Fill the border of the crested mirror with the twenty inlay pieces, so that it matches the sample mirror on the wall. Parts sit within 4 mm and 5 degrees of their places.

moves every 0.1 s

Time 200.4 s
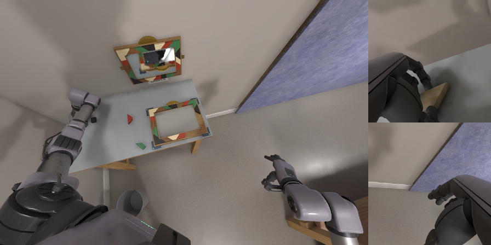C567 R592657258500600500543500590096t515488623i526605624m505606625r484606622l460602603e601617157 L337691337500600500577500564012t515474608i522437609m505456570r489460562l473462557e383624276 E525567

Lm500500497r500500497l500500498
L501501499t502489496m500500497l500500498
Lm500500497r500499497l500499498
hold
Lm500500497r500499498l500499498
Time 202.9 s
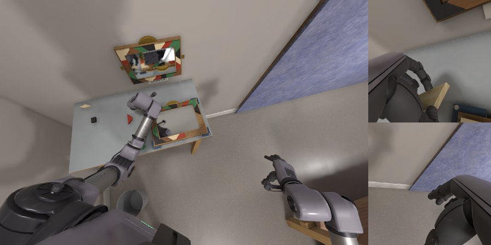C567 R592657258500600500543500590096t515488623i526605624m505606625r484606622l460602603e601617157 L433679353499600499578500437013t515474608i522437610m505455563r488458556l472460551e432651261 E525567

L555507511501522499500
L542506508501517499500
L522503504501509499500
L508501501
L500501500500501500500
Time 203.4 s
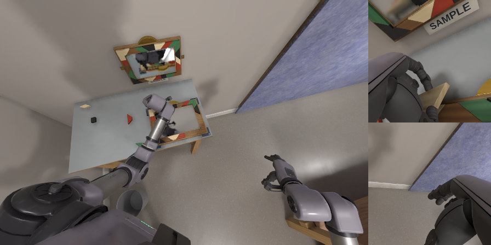C567 R592656258500600500543500590096t515488623i526605624m505606625r484606622l460602603e601617157 L452681357500600500560500420013t515474608i522437610m505455563r488458556l472460551e444651260 E525567

hold
hold
B501499498
B504495487
B510489470
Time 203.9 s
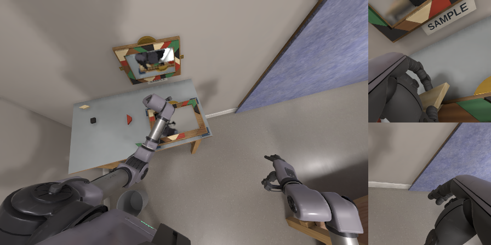C567 R591657258500600500543500590096t515488623i526605624m505606625r484606622l460602603e601617157 L451681357499600500559500420013t515474608i522437610m505455563r488458556l472460551e444651260 E525567

B515483455
B517481449
B516482453
B511488467
hold
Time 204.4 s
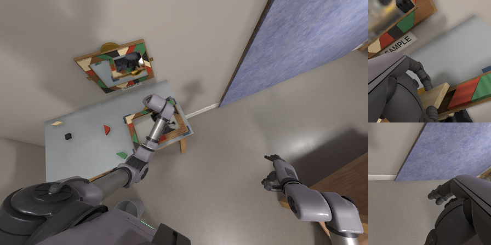C567 R592656258500600500543500590096t515488623i526605624m505606625r484606622l460602603e600617157 L452682357500600500560500420013t515474608i522437610m505455563r488458556l472460551e444651260 E525567

hold
hold
hold
hold
hold
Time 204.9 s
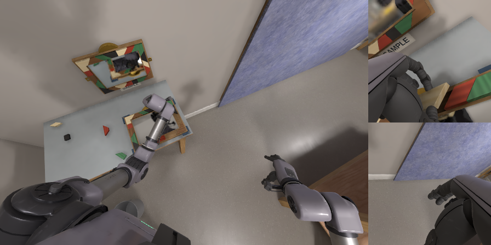C567 R592656258500600500543500590096t515488623i526605624m505606625r484606622l460602603e601617157 L452681357500600500559500420013t515474608i522437610m505455563r488458556l472460551e444651260 E525567

hold
hold
L501504502504500502500
L501508503508500503500
L501510501508500503500
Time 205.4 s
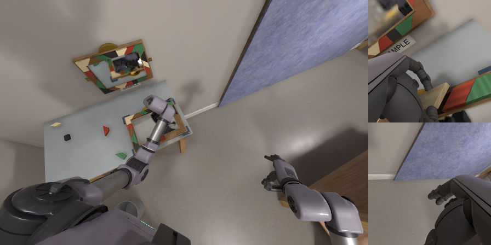C567 R592656258500600500543500590096t515488623i526605624m505606625r484606622l460602603e601617157 L452683357498600504559504420013t515474608i522437610m505455563r488458556l472460551e445651258 E525567

L501508500505500502500
L500508500503500501500
L500507500
L500505498500500500500
L501502497
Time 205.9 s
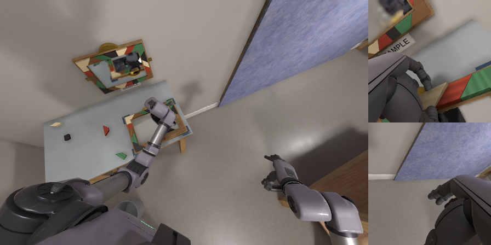C567 R592656258500600500543500590096t515488623i526605624m505606625r484606622l460602603e601617157 L452687357495599511559511420013t515474608i522437610m505455563r488458556l472460551e445652255 E525567

hold
hold
hold
L500502500494500498500t502494498i500507497
L500503502490500496500t500501500i500501500
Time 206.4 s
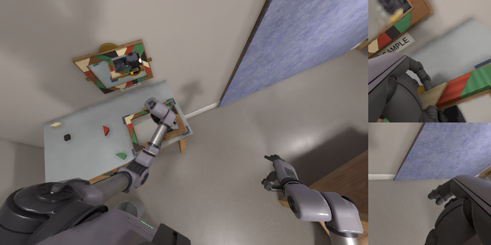C567 R592656258500600500543500590096t515488623i526605624m505606625r484606622l460602603e601617157 L452687357496600508559508420013t515473608i522436610m505455563r488458556l472460551e445652256 E525567

L500502502492500496500i500499500
Lt500501500
Lt500501500i500499500
L499499499t500501500i500499500
L499496500t500506501i501494500m500500501
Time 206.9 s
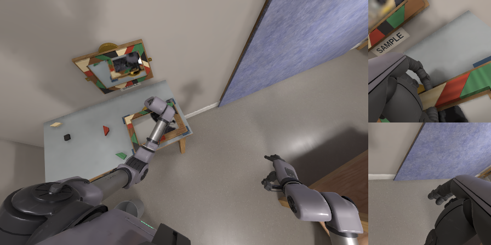C567 R592657258500600500543500590096t515488623i526605624m505606625r484606622l460602603e601617157 L452688357500600501559501420015t515475608i523435610m505455563r488458556l472460551e444651259 E525567

L499491500t500508500i501489500m500501505r500501505l500501504
L497486499i501491500m500501506l501502505
L494484497t500502500i500496500m500500506r500500506l501502506
L495489497499500500500m500500506r500501505l500501504
Lm500500505r500501505l500500503
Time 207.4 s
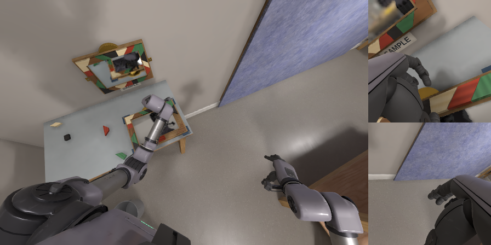C567 R592657258500600500543500590096t515488623i526605624m505606625r484606622l460602603e601617157 L450681356500600500559500420027t515483609i523425610m505456570r489459563l473463558e443651259 E525567

Lt500499500
Lm500500502
B499501501
B492504505
B480509514
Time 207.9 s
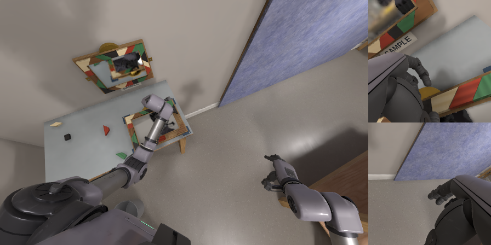C567 R592656259500600500543500590096t515488623i526605624m505606625r484606622l460602603e600617157 L450681356500600500559500420026t515482609i523425610m505456574r489460566l473462559e443651259 E525567

B466515523
B455520531
B449522535
B447522536
B450521533
